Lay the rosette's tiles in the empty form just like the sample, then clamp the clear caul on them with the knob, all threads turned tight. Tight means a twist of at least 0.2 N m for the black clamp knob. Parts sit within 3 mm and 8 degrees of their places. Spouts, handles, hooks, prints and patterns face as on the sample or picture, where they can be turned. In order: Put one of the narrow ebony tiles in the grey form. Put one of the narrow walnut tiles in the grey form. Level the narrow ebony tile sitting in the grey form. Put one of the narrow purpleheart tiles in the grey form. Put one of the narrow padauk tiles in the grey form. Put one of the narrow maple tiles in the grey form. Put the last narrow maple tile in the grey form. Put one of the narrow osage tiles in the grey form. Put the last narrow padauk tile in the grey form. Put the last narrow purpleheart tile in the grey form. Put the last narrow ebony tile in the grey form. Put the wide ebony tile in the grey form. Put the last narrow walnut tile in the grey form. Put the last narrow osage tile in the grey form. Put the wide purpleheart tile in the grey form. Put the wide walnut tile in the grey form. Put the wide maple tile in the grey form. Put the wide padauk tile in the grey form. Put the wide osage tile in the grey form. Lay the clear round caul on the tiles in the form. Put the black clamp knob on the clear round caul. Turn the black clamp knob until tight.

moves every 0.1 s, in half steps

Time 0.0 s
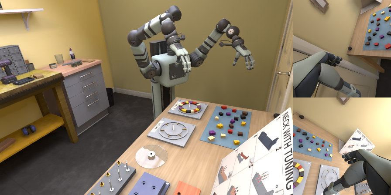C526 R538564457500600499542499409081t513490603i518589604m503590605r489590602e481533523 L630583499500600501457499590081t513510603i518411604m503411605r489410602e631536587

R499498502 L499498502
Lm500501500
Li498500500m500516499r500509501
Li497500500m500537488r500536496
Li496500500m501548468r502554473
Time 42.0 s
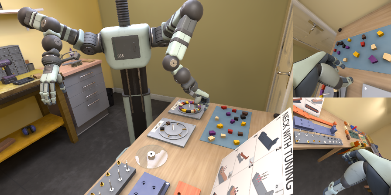C526 R412564402500600499500499400081t513490603i518589604m503590605r489590602e368494475 L558608431497600498407497464017t513481605i513440605m505464562r492467555e547504452

L605522511501468496500
L603526510503468497500
L599530509503468499500
L597536508501470498500
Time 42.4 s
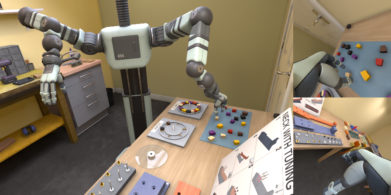C526 R412564402500600500500500400081t513490603i518589604m503590605r489590602e368494475 L580615433499600499418499443017t513481605i513440605m505464562r492467555e557511454

L593542509501474498500
L574538508501480498500
L549530505
L524518505
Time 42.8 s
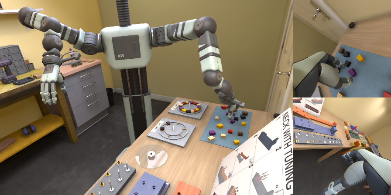C526 R412564402500600500500500400081t513490603i518589604m503590605r489590602e368494475 L594622434500600500425500434017t513481605i513440605m505464562r492467555e561521454

L507506505500500500500
hold
hold
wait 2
L497498501
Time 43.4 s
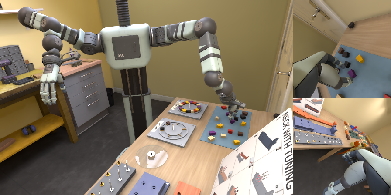C526 R412564402500600499500499400081t513490603i518589604m503590605r489590602e368494475 L595623435500600500425500434017t513481605i513440605m505464562r492467555e561522454

L495498502
hold
hold
hold
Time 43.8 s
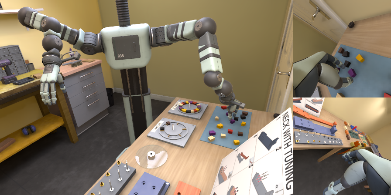C526 R412564402500600500500500400081t513490603i518589604m503590605r489590602e368494475 L594623435500600500425500434017t513481605i513440605m505464562r492467555e561522454

L501504503
L501512503
L501518503
L502520501
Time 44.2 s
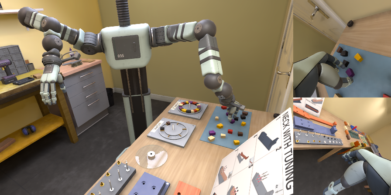C526 R412564402500600500500500400081t513490603i518589604m503590605r489590602e368494475 L594626435500600500425500434017t513481605i513440605m505464562r492467555e561524453

L500514500
L499508502
hold
hold
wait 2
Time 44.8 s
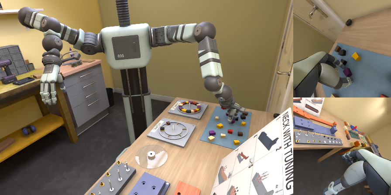C526 R412564402500600500500500400081t513490603i518589604m503590605r489590602e368494475 L595627435500600500425500434017t513481605i513440605m505464562r492467555e561526453

Lt500498500i500502500
Lt500495500i500506500
Lt500495500
Lt500495500i500506500
Lt500496500i501506500
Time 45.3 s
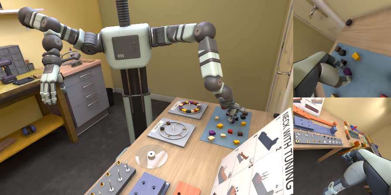C526 R412564402500600500500500400081t513490603i518589604m503590605r489590602e368494475 L595627435500600500425500434009t513476605i513446606m505464562r492467555e561526453

Lt500496500i501506500
Lt500498499i500504499
Lt501492497i501508497m500500498r500500499
Lt501487496i502513495m500500497r500500497
